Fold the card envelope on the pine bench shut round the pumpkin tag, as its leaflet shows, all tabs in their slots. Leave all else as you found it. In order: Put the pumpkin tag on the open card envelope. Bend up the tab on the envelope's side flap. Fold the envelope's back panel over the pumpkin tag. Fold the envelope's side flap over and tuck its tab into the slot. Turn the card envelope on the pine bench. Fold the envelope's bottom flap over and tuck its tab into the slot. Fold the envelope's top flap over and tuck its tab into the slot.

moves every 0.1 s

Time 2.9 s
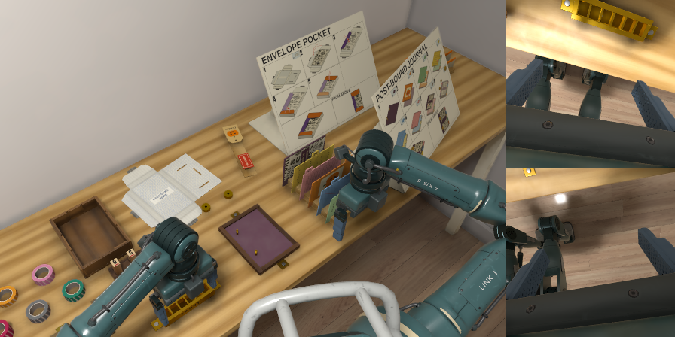C546 R554707405500600499574500568110e619670373 L465720365500600500575500567110e421682306

hold
hold
R497501499499501502500
R493502498498503505500
R488502498496505508500e501504501
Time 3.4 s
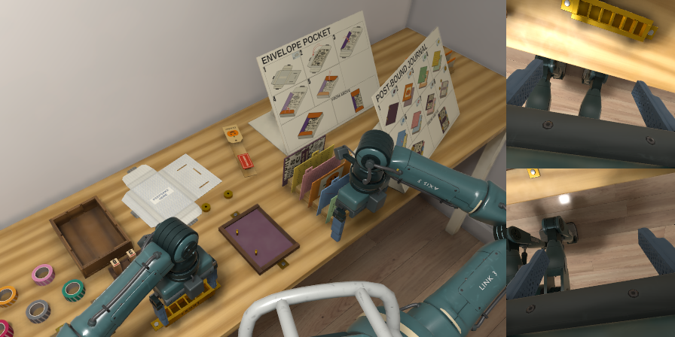C546 R552707405497600498575504566110e619672373 L465720365500600500575500567110e421682306

R483502497495506511500e501505501
R478501495493508513500e501509503
R473499494491510516500e501512504
R468496494488513519500e502514504
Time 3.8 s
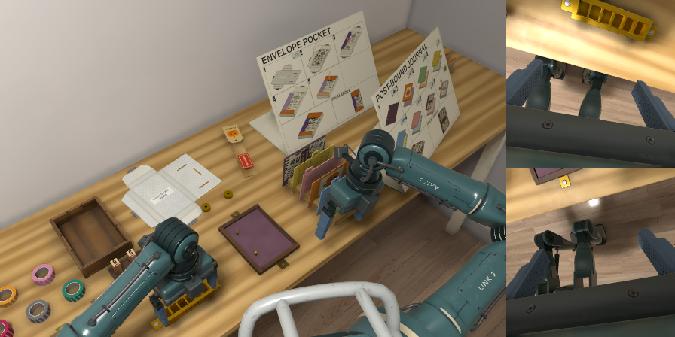C546 R543708403476597490580525555110e620675374 L465720365500600500575500567110e421682306

R464492493485515521500e501515505
R460486494482516523500e500516506
R458480495478517524500e499518507
R457473497474519525500e496518509
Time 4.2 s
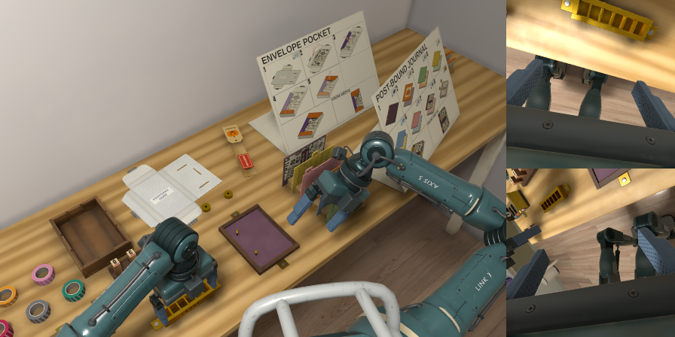C546 R526702401442578476574563523110e619682377 L465720365500600500575500567110e421682306

R457466500469519525500e497521509
R459459504465519525500e494520511
R461454510460519524500e492519511
R465449517455518523500e489518512
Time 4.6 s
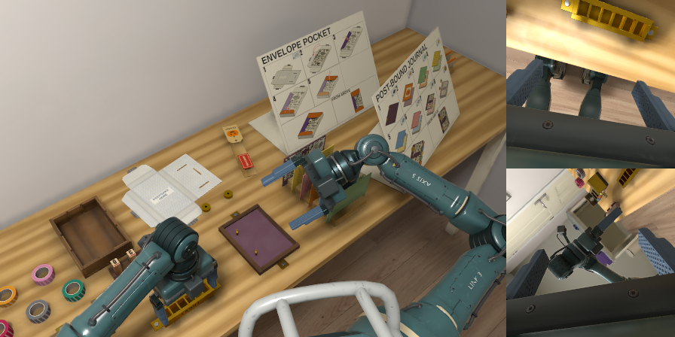C546 R508685403411534469544583465110e616691382 L465720365500600500575500567110e421681306

R469449525450516522500e487519513
R473451533447514521500e484517514 Le501499500
R476456540443512519500e482513516
R477463545440509517500e479513516
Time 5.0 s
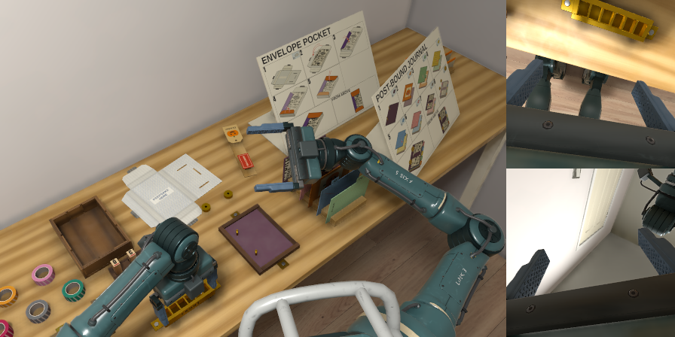C546 R496664417403483485508536407110e609699389 L465720365500600500575500567110e422681306

R477474550438506515500e476511517
R475486552436504514500e473509517
R472499551435502512500e473504516
R468514547436501509500
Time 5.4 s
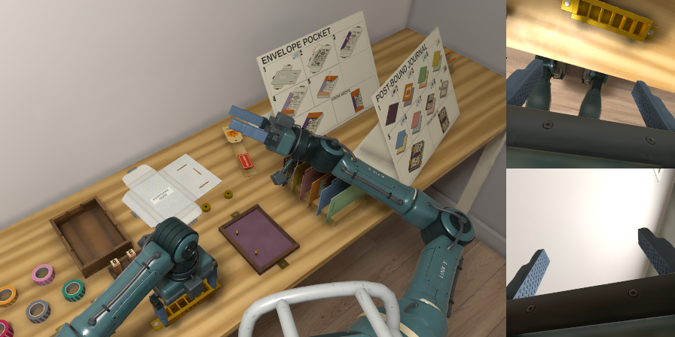C546 R485658439409463521504445417110e598702396 L465720365500600500575500567110e422681306

R466526541438502506500
R466538534440504503500
R469548525443507499500e472492511
R472555516446509496500e475487509
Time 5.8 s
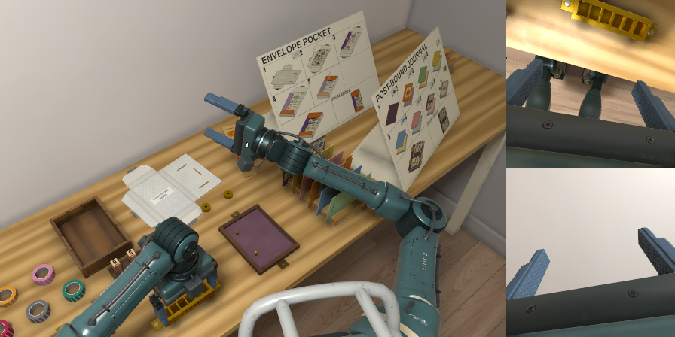C546 R471674455414490550506401492110e585700402 L465720365500600500575500567110e422681306

R477557506449511494500e474484508 Le500500500
R483558497452513492500e474483506 Le500500500
R487559492453516490500e470481505
R487558492453521490500e464480504
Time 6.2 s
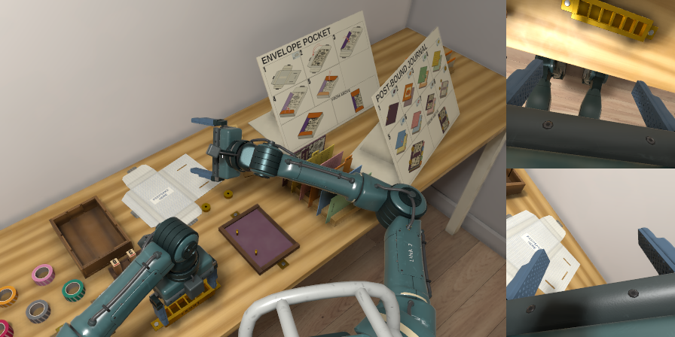C546 R463699454427539556504421562110e574693405 L465720365500600500575500567110e422681306

R485551493455525493500e455482503
R485541492460527494500e453483500
R488531489466527495500e455481497
R491523487471527495500e459483494
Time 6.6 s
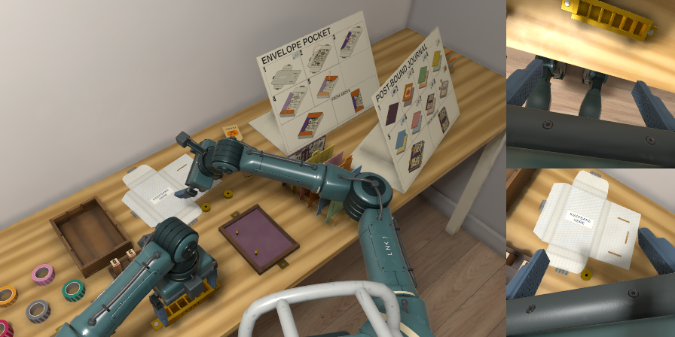C546 R457718450452576544531469590110e554685405 L465720365500600500575500567110e421681306

R493515485474527494500e463482490
R495508483478527494500e464482489
R496501483483525494500e468484488
R497498483485523495500e472484487
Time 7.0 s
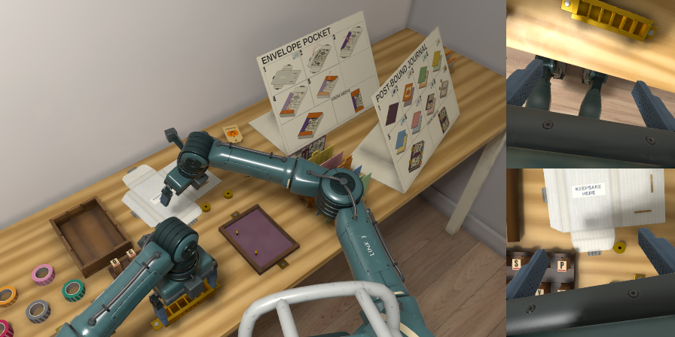C546 R454722443474592530564493576110e539678401 L465720365500600500575500567110e421681306

R497495483487522496500e475487487
R498492484490520496500e479488487
R498491485492517496500e479490488
R498491487494515497500e483491489
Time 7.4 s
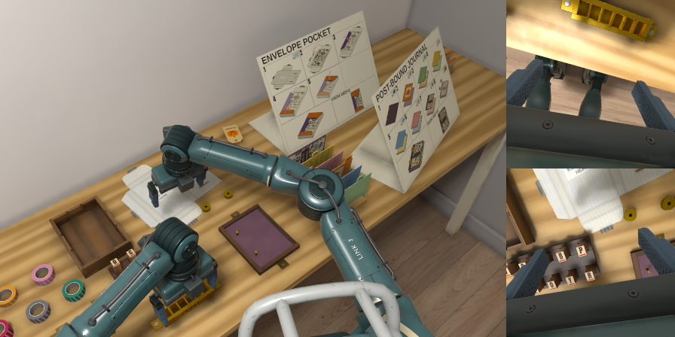C546 R453718436487597521584500554110e529672395 L465720364500600500575500567110e422681306

R498492489495513498500e487492490
R498493491497510498500e489495492
R499495493498507498500e492496494
R499496495498504499500
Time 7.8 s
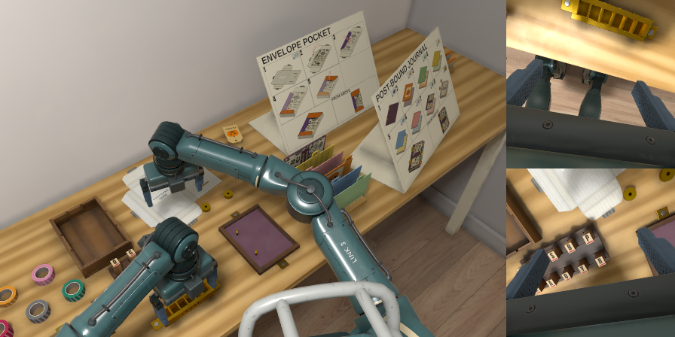C546 R452715432493598517592500539110e524670392 L465720365500600500575500567110e422681306

R500498498499502500500
hold
R500500501
hold
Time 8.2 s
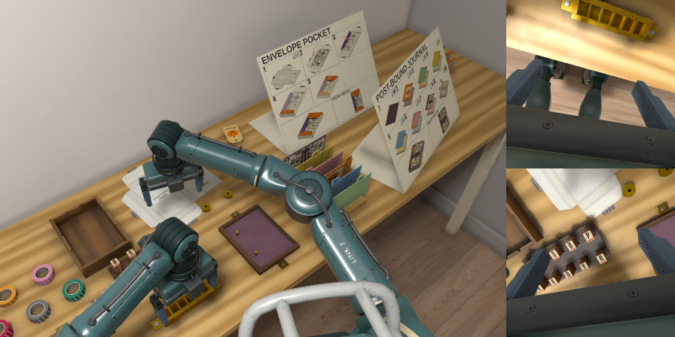C546 R452715431493598516593500538110e523669391 L465720365500600500575500567110e422681306

hold
B501499500
B503496499
B506491498
B510486498
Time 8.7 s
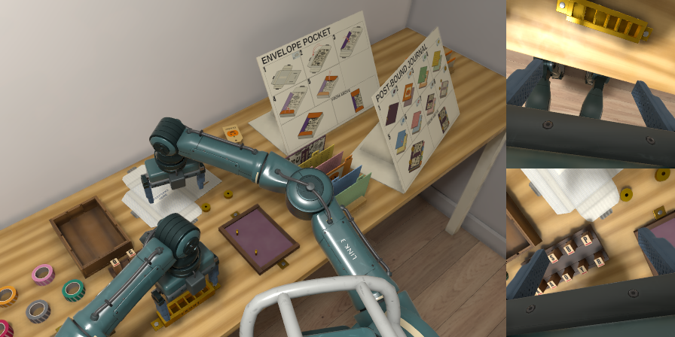C546 R453715434494598516593500537110e524669394 L466720368500600500575500566110e422681308

B514482497
B518478496
B521473495
B523470495
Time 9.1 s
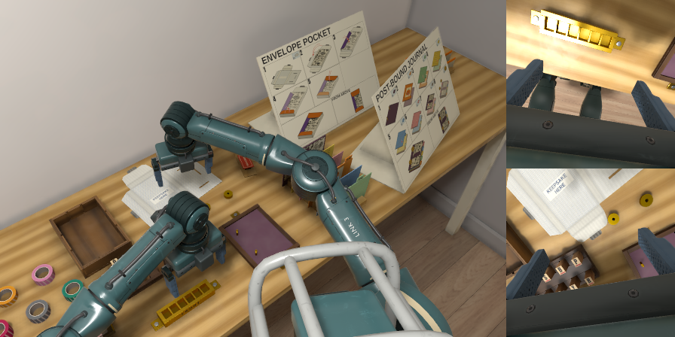C546 R457715449494598516593500536110e527669405 L470720382500600500576500565110e424681321

B524468495
B526466494
B527464494
B527463494
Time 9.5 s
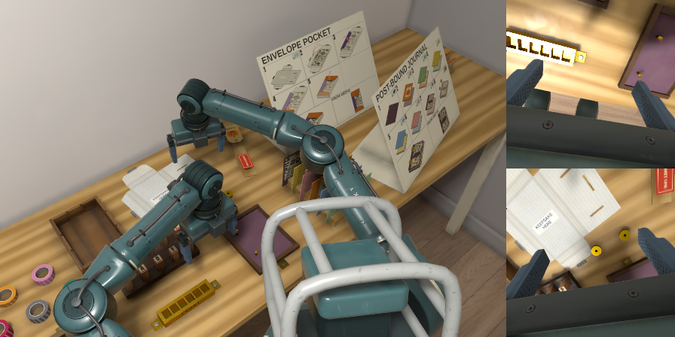C546 R464715469494598516594500535110e533669424 L475720401500600500577500564110e429681341

B528463494
B528464493
B526465494
B525467494
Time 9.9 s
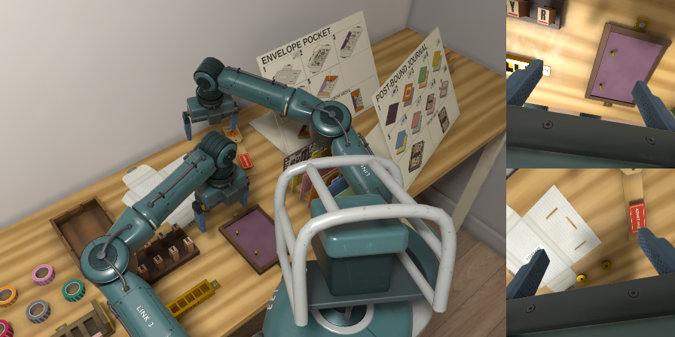C546 R471715489494598516594500533110e540669443 L481720422500600500578500563110e434681363

B523469495
B521472495
B518476496
B515480496
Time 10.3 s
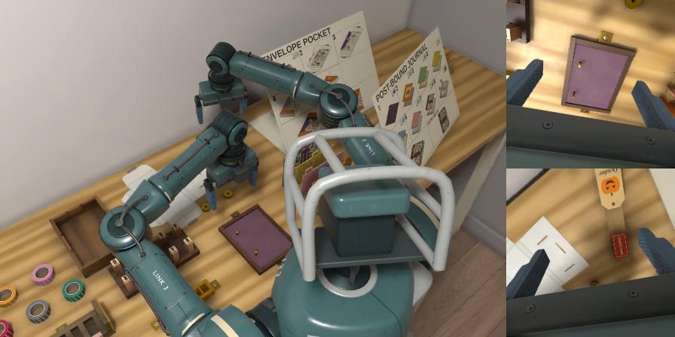C546 R477715504495599516595500531110e545669458 L486720437500600500579500562110e438681380

B512484497
B509489498
B505494499
hold
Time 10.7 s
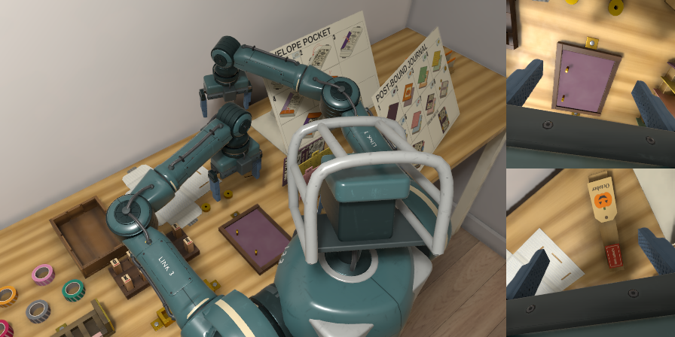C546 R479715510495599516595500531110e548669465 L488720443500600500579500561110e440681387

hold
hold
hold
hold
R500503501500500500460 L490500499500499501460
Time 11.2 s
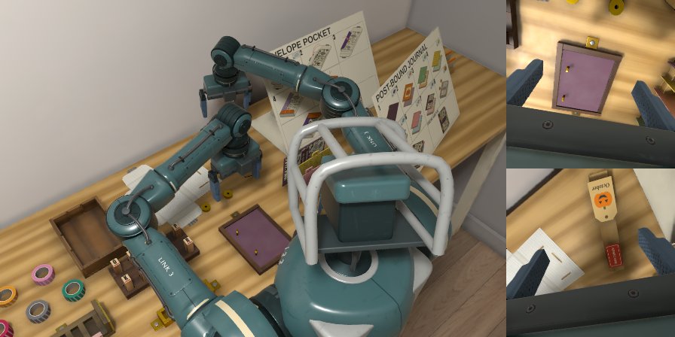C546 R479715510495598517595500531110e548669465 L488720442500600500579500561110e440681387

R501506503500500500460 L478501498500499502460
R502508505500500500460 L466501497500499502460e486490484
R502510507500499500465 L459501497500498503460e484488480
R502512507 L452500497500497504460e484496481
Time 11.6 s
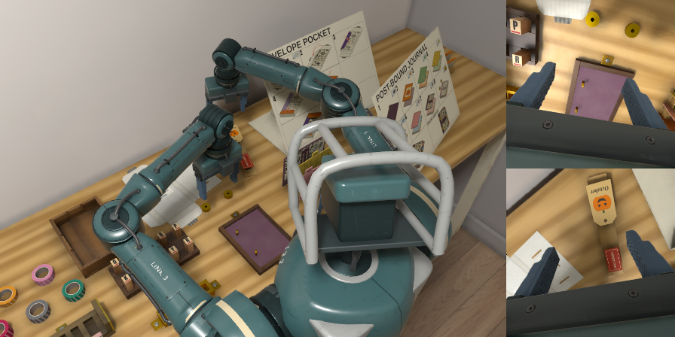C546 R480718512494598517595500531079e548671466 L475720441496600500578503563078e434678380

R502514508 L447502496499498504460e484501481
R502514508 L445502495499498504460e484502480
R502514508 L445501496500497504460e486501481
R503514508 L446501496500497504460e488501482
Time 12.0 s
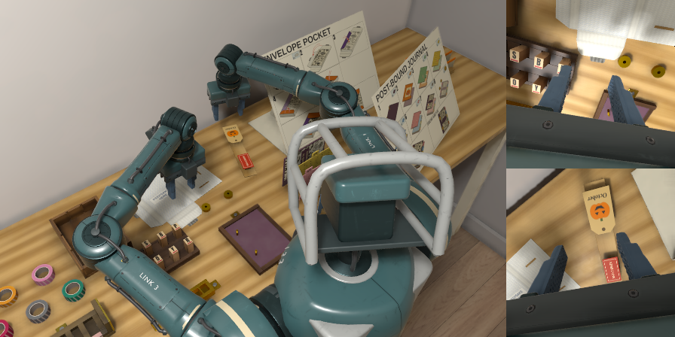C546 R481724515495598516595500532062e548675467 L451721440491600499575508566042e427679372

R503513508500499500500 L446501496500497505466e490501484
R502513508 L446501495500497505500e492501488
R502514508 L446501495499498505500e494501490
R502513507 L447502496500498504500e495500492
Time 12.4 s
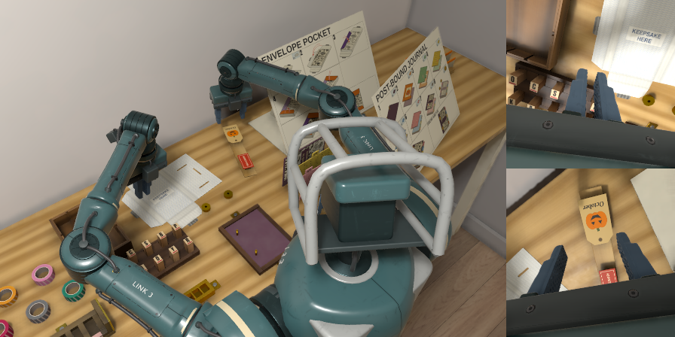C546 R482730519495599516595500533062e547678468 L427721438484599498572513569007e424680366

R502512507 L451501496500498504500
R502510507 L458501496500498504500
R501509505500499500500 L466501498500498503500
R501507504 L474501498500498502500
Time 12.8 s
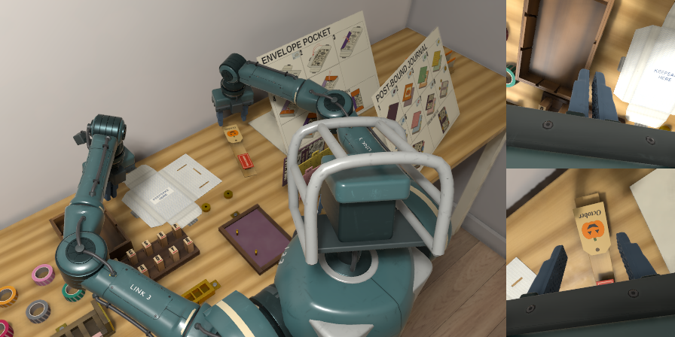C546 R483735521495599516594500533062e547681468 L408722437480598498569516571006e422680364

R501504503 L482500499500499502500
R500502501 L491500499
R500501500 L498500500
hold
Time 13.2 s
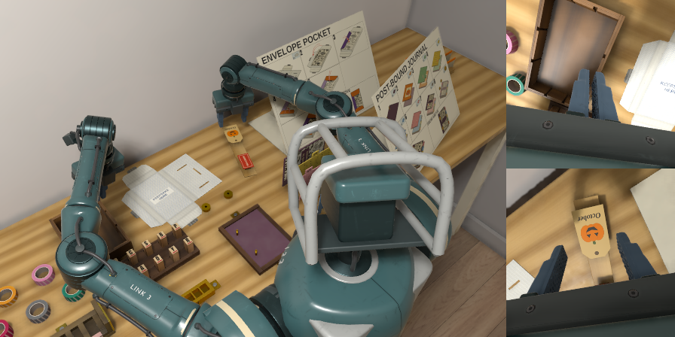C546 R483736522494599516594500533062e546682468 L403722437478598497568517572006e422680364

hold
R500506501501500501500
R500513501
R501520501501501501500
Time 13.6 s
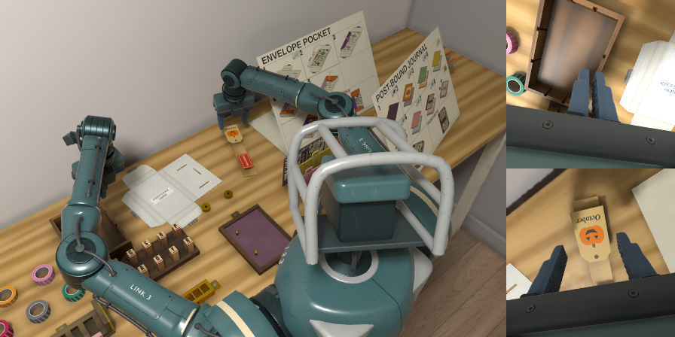C546 R483740522494598517594500533062e548683469 L404722437478598497568517572006e422680364

R500523501502501501500
R500521501
R500517501501500500500
R500511501
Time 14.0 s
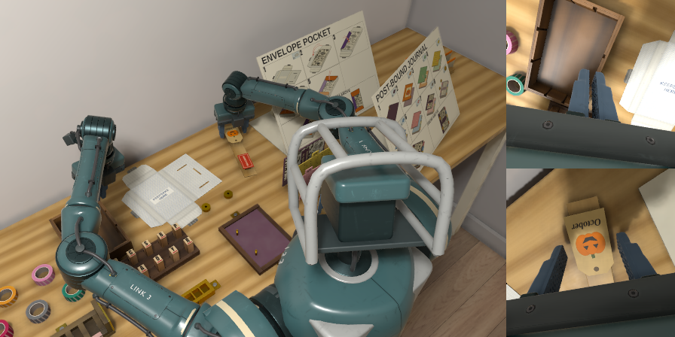C546 R484749523493598520595500533062e549687470 L404722437478598497568517572006e422680364

R500506500
R500503500
hold
hold
hold
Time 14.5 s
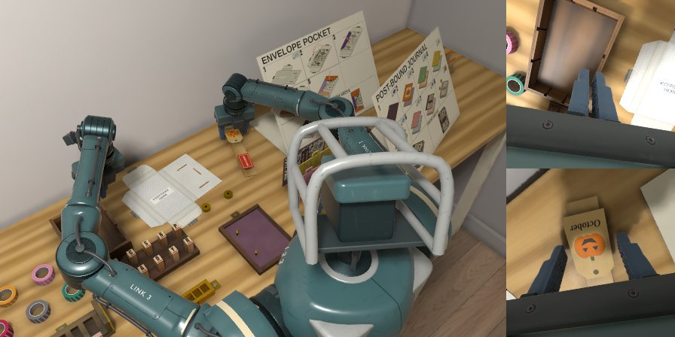C546 R484750523493598520595500533062e549688470 L404722437478598497568517572006e422680364

R500500500500500500483
hold
hold
hold
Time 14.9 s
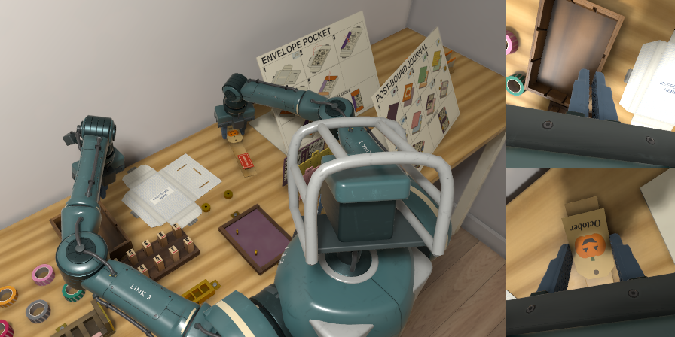C546 R484750523493598520595500533046e549688470 L404722437478598497568517572006e422680364

hold
hold
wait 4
R500497500
R500494499
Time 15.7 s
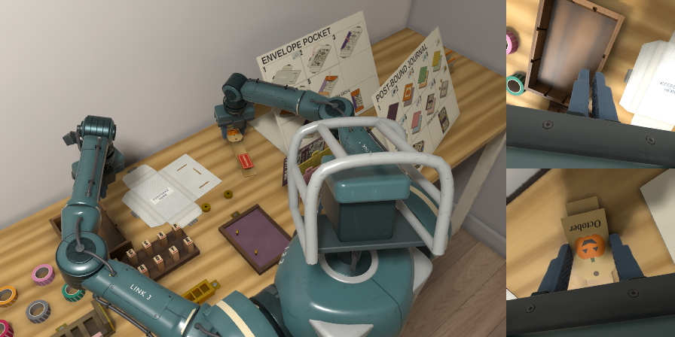C546 R484749523493598520595500533046e549688470 L404722437478598497568517572006e422680364

R497489496500499500500
R493483490500498500500e497488498
R485482481500496500500e496485495
R478485471500494500500
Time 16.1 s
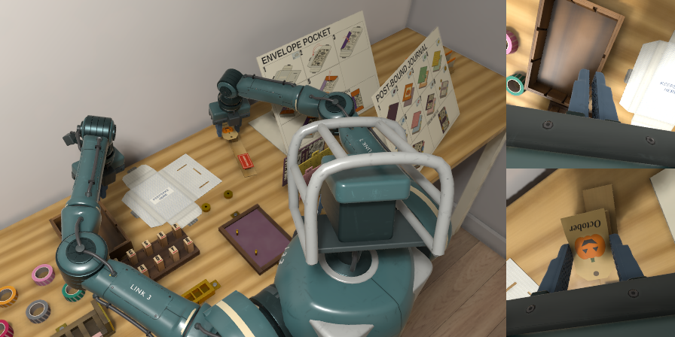C546 R479742517492598519593500537046e548683469 L404722437478598497568517572006e422680364

R473490465500492500500
R470494462500491500500
R469496461500492500500
R468498460500492500500e480496487
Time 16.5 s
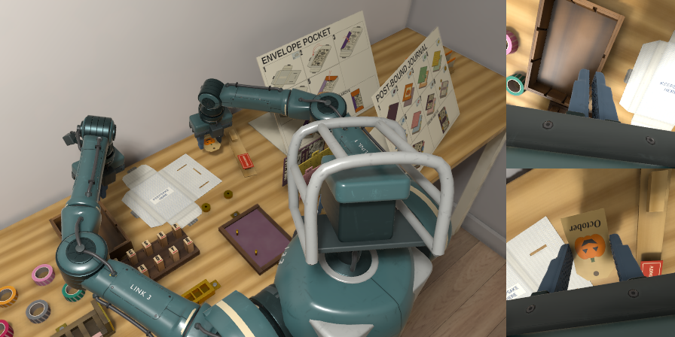C546 R465740500490598518588500548046e543681466 L404722437478598497568517572006e422680364

R469500460500491500500e478497486
R469501460500491500500e477498484
R469501461500491500500
R469502461500492500500
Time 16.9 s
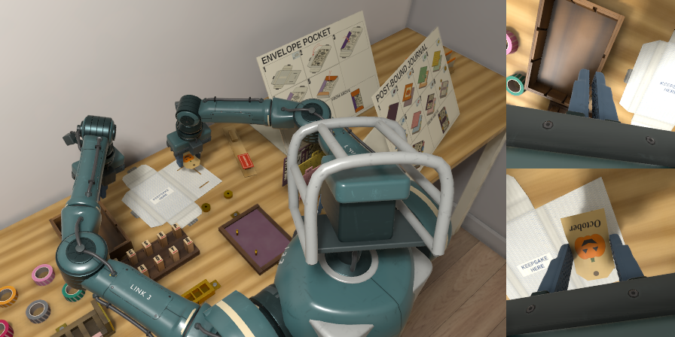C546 R451740483487598517580500560046e532680459 L404722437478598497568517572006e422680364

R470504462500492500500
R471504463500492500500
R474504467500493500500
R478507473500494500500
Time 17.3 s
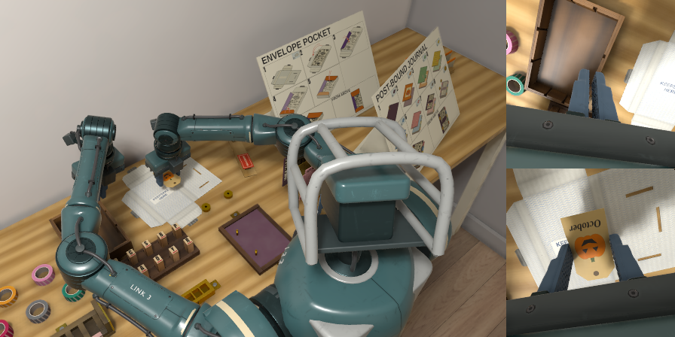C546 R439742468486598515573500568046e522684449 L404722437478598497568517572006e422680364

R483508480500495501500
R489509487500497501500
R495507493
R498503497
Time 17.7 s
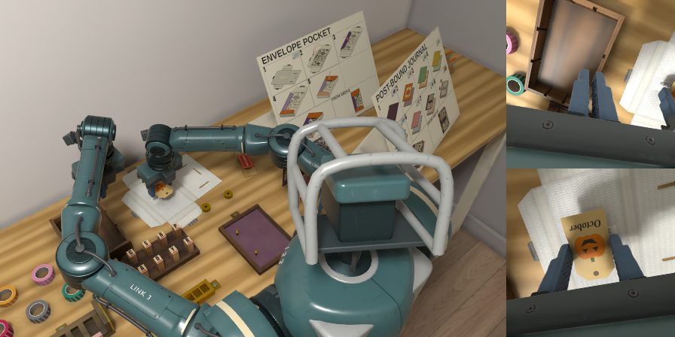C546 R435745463485598515571500571046e517687444 L404722437478598497568517572006e422680364

hold
hold
hold
R501506502
R501512503500499499500
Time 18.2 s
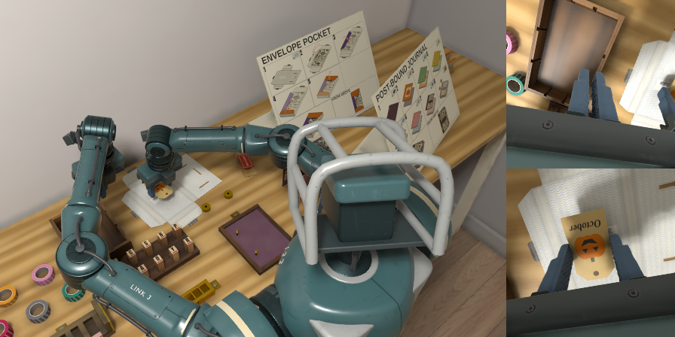C546 R435746463485598515571500571046e517687444 L404722437478598497568517572006e422680364

R501515503e500506499
R500513501e500503499
R500509501
R500505500
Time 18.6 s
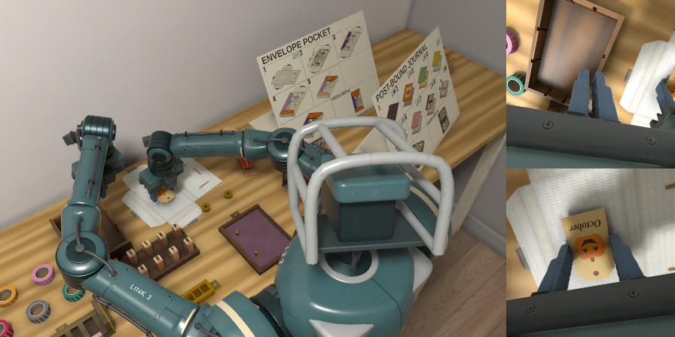C546 R435751464485598515570500571046e517689444 L404722437478598497568517572006e422680364

hold
R500501501
hold
hold
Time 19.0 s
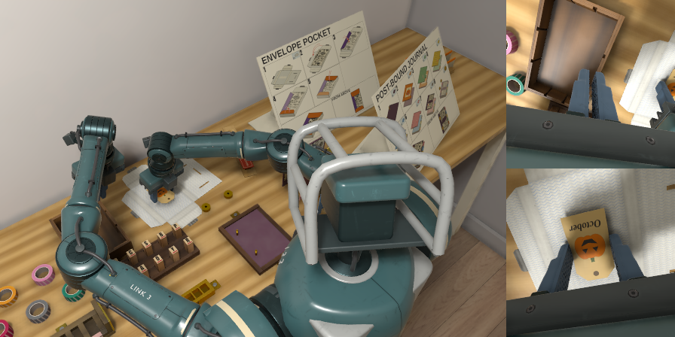C546 R435752464485598515570500571046e517690444 L404722437478598497568517572006e422680364

R500499500
R500498500
R500498500
hold
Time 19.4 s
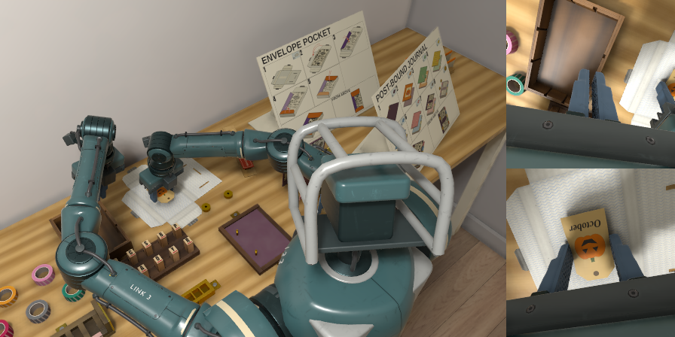C546 R435751464485598515570500571046e517690444 L404722437478598497568517572006e422680364

hold
R500499500500500500540
R500498500500500500540
R501498499499500500540
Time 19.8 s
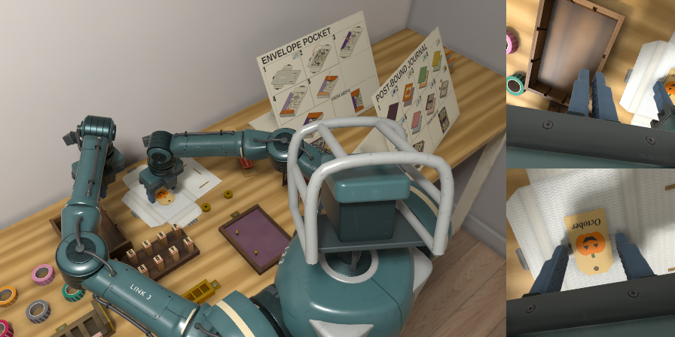C546 R435751464485598515570500571063e517689444 L404722437478598497568517572006e422680364

R501498499499500501540
R500495500500500501534
R501492501500500500500 L500501501499500501500
R510494503500500499500 L501507504496499504500
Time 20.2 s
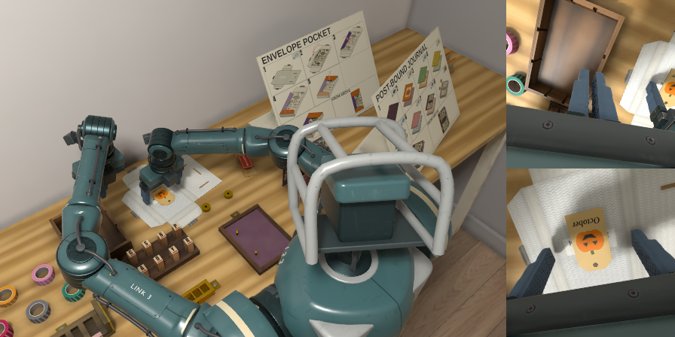C546 R436748464485598514570500571099e518688445 L403722437477597496567519571006e423680365

R522497506499500498500 L502515508493498507500
R531499509498500498500 L504522511490498510500
R534499510498500498500 L505526513488498511500
R534500510498500498500e529488524 L506529514488498511500
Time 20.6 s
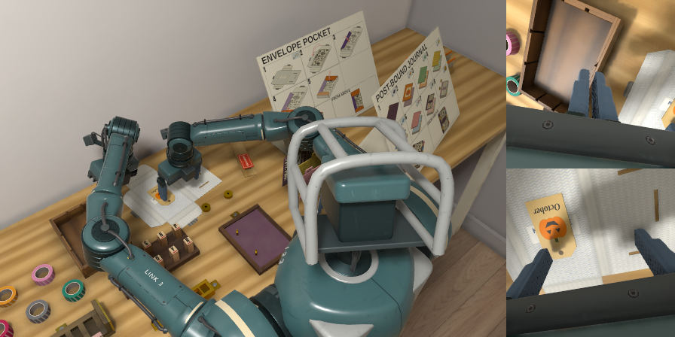C546 R449748468488598512570500571102e529684456 L405732442463591480561539569006e429684376

R531500510498500498500 L507528515490498511500
R526500508 L507526513492498509500
R521501506499500498500 L507523511494499506500
R515503504 L505518507
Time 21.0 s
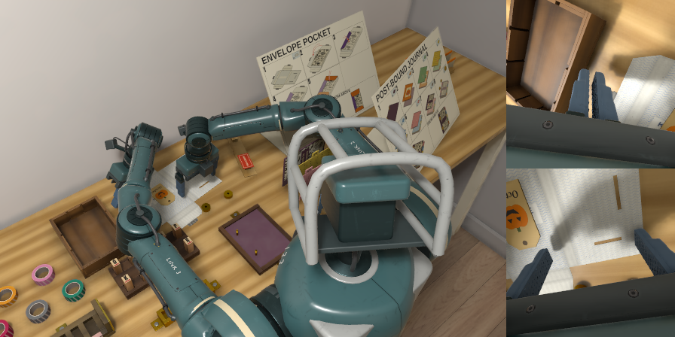C546 R460748471490599510570500572102e539681463 L409744448454583470554553565006e441691389

R510504503 L504513505499500501500
L502507503
hold
hold
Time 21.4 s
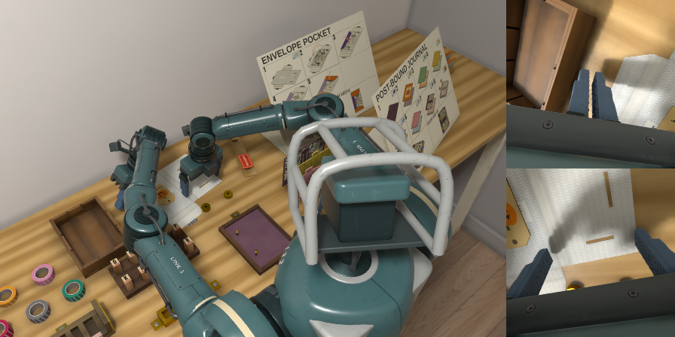C546 R462749471490599510570500571102e541681465 L409746448453583469554554565006e443694391

R500500499
R500501500
R499505501 L501502500
R499509501 L502505501
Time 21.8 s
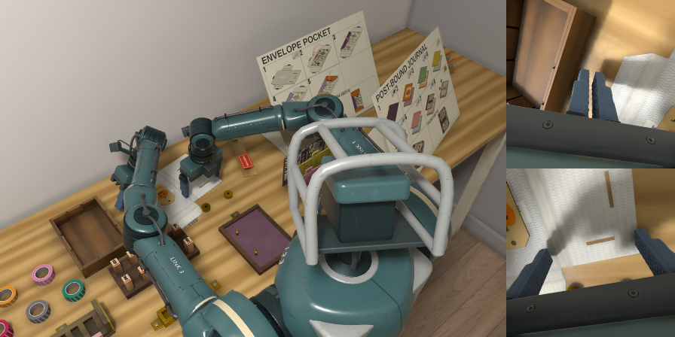C546 R461751471490599510570500571102e541681465 L410747449454583469554554565006e443694391

R499510501 L502507502
R499508501 L502507502
R500508500 L502506502
R500511500 L500505501
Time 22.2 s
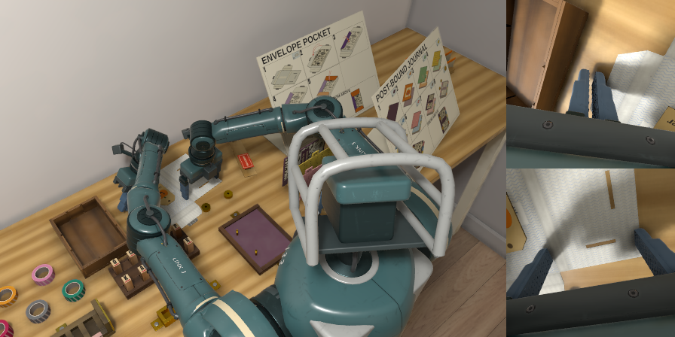C546 R461752472490599511570500571102e540683465 L411749449454583469554554565006e444696392

R500512500499500499500
L499503500
hold
hold
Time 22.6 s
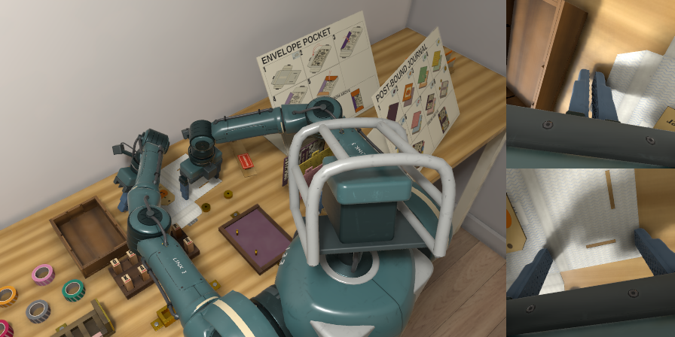C546 R461752472490599510570500571102e540683465 L411749449453583470554554565006e444696392

L501503503
L502502506
L503502507500500500500
L504502506
